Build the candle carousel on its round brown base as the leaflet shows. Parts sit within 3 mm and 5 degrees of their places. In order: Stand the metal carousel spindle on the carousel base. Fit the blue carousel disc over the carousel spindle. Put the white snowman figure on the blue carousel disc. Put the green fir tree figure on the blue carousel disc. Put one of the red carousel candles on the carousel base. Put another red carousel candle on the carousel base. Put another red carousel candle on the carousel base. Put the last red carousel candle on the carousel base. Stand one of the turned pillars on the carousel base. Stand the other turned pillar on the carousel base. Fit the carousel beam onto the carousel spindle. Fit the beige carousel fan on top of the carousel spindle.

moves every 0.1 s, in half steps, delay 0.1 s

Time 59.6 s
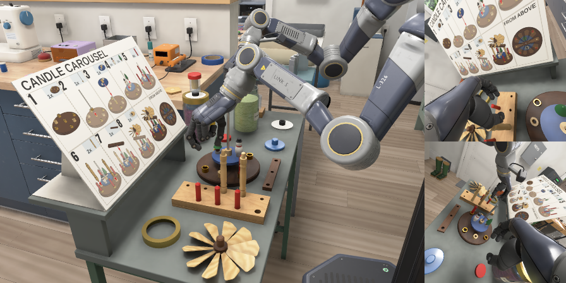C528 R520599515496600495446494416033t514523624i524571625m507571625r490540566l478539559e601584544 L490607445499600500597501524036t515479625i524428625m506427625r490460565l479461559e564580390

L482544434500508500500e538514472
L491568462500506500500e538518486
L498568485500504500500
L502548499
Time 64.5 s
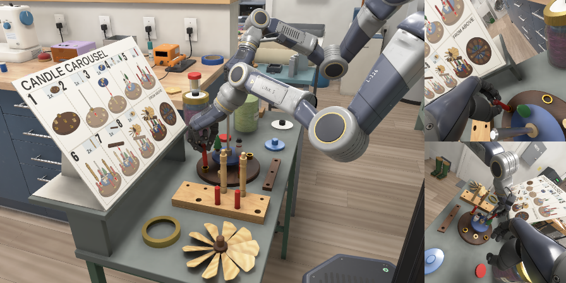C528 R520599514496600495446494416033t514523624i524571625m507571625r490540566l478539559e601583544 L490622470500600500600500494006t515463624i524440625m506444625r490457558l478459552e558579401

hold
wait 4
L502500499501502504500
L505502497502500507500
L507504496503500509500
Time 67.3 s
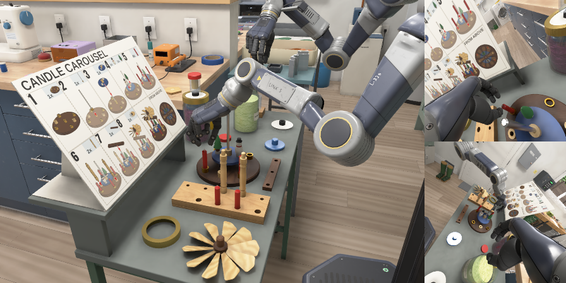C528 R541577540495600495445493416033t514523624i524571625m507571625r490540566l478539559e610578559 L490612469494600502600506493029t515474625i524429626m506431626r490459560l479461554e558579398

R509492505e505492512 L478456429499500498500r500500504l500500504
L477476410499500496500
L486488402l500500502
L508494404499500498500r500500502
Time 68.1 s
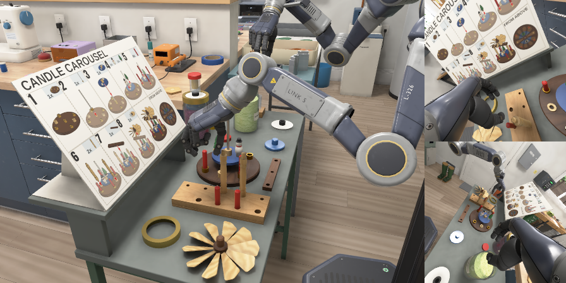C528 R542576540496600495446494416033t514523624i524571625m507571625r490540566l478539559e611577560 L493606434497600501600503493037t515479625i524427626m506427626r490459565l479461559e572582382

L528568469499500496500
L512572487
L503558497
L502532501498500499500
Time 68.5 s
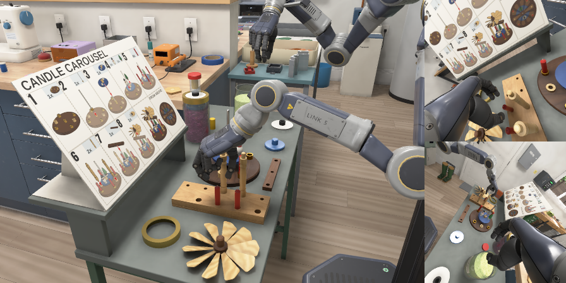C528 R542576540496600495446494416033t514523624i524571625m507571625r490540566l478539559e611577560 L498620429500600501600500493037t515479625i524427626m506427626r490460566l479461560e588590384

hold
hold
L502498499
L502502499t500494500i500505500m500505500
L502516499t500493500i500506500m500506500
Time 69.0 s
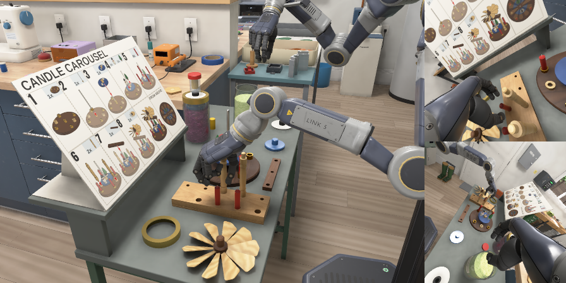C528 R542576540496600495446494416033t514523624i524571625m507571625r490540566l478539559e611577560 L499622428500600500600500493037t515479625i524427626m506427626r490460566l479461560e589590384

L501528498t500493500i500506500m500506500e506500500
L502532499t500494500i500506500m500506500
L502528499t500494500i500506500m500506500
L502518501t500494500i500506500m500506500
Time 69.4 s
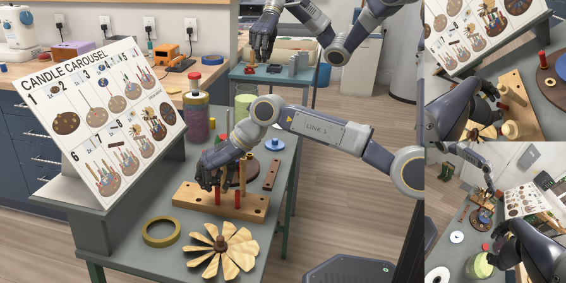C528 R542576540496600495446494416033t514523624i524571625m507571625r490540566l478539559e611577560 L499628428500600500600500493020t515471625i524435626m506435626r490460566l479461560e591591385

Lt500494500i500506500m500506500
Lt500494500i500506500m500506500
Lt500494500i500506500m500506500
Lt500499499i499507499m500501499
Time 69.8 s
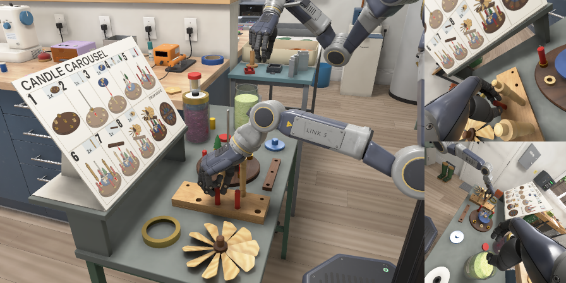C528 R542576540496600495446494416033t514523624i524571625m507571625r490540566l478539559e611577560 L499629428500600500600500493008t515465625i524442626m506442626r490460566l479461560e591591386

Lt501493498i499503499m500503498r500500499
Lt501489496i499503498m500504497r500500497l500500498
Lt501491497i499501499m500503499
Lr500500497l500500497
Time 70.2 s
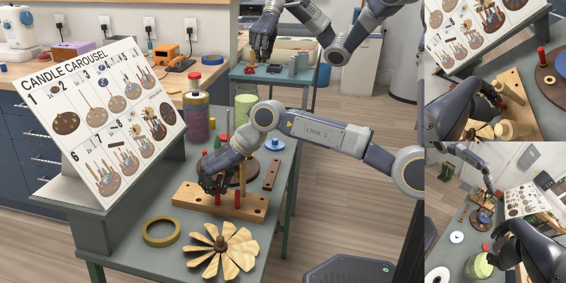C528 R542576540496600495446494416033t514523624i524571625m507571625r490540566l478539559e611577560 L499629428500600500600500493006t515464625i524443626m506443625r490460564l479461559e591591386

Li499503499r500500497
Ll500500498
L502494499
L502478499r499499498l500499498
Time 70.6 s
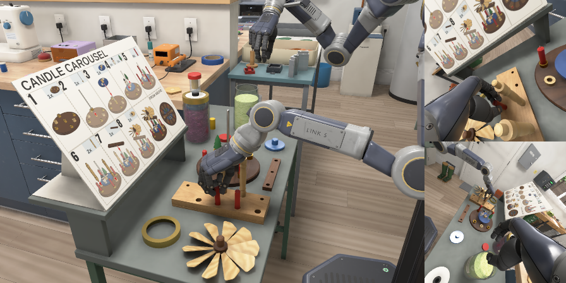C528 R542576540496600495446494416033t514523624i524571625m507571625r490540566l478539559e611577560 L499629428500600500600500493006t515464624i524443626m506442626r491460561l479461556e591591386

L501458498m500504498
L500442500
L494434507r500499499
L474432524e425466479
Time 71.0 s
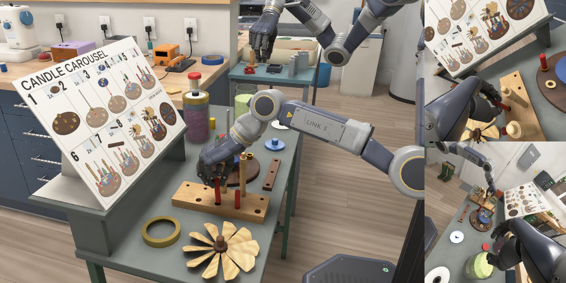C528 R542576540496600495446494416033t514523624i524571625m507571625r490540566l478539559e611577560 L498619429500600500600500493006t515464624i524443626m506443626r490459560l478460554e586589383

L457434546
L455452572
L463472593i499504498l500500499
L481480603
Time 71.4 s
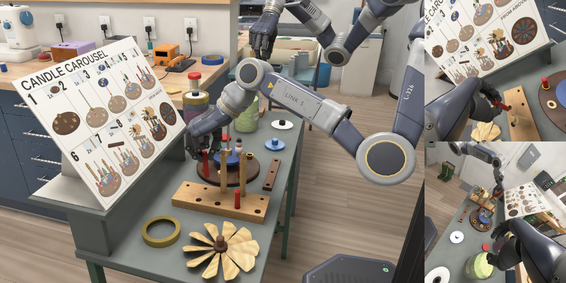C528 R541576540496600495446494416033t514523624i524571625m507571625r490540566l478539559e611577560 L489608441500600500600500493006t515464624i524443626m506443625r490459559l478460554e565580386

L497480606t500492498r500499499e436470554
L512480604i499504499l501499499e445472557
L519482604t501491498r500499499e454476563
L525488604e463478568
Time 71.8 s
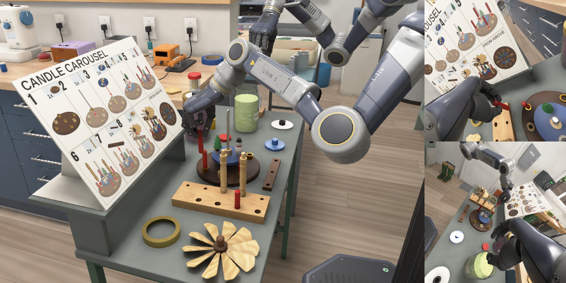C528 R542576540496600495446494416033t514523624i524571625m507571625r490540566l478539559e611577560 L489604462500600500600500493006t515464625i524443625m506443625r490458558l478460553e555575395

L530496601r500500499
L533510598
L535528590
L529556569
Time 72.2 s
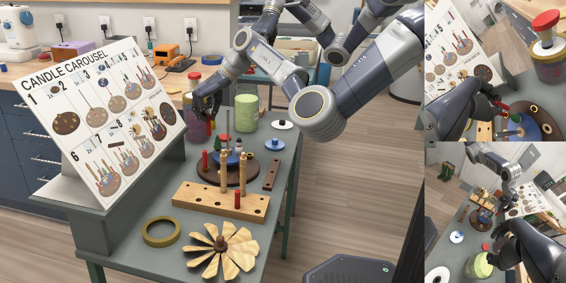C528 R542576540496600495446494416033t514523624i524571625m507571625r490540566l478539559e611577560 L495605487500600500600500493006t515463625i524443626m506442626r490458558l479459553e549571415

L520576544e512510531
L511572520
L505552504
L502528499
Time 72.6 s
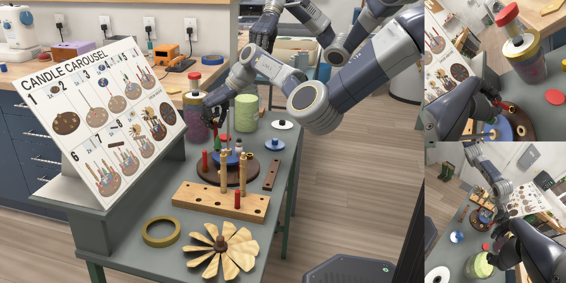C528 R542576541496600495446494416033t514523624i524571625m507571625r490540566l478539559e611577560 L499618496500600499600500493006t515463625i524443626m506442626r490458558l479459552e551573419

hold
hold
hold
hold
hold
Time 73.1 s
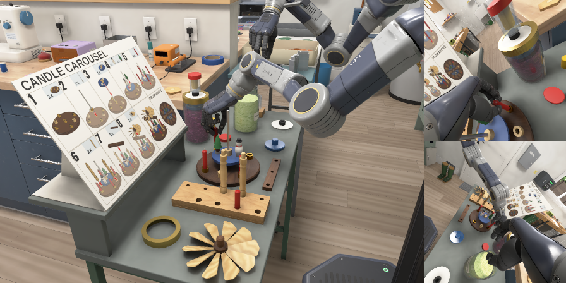C528 R542576540496600495446494416033t514523624i524571625m507571625r490540566l478539559e611577560 L499622496500600500600500493006t515463625i524443626m506442626r490458558l479459552e552574419

L501498496
hold
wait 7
L505502497501500504500t500492497
L507506498500500506500
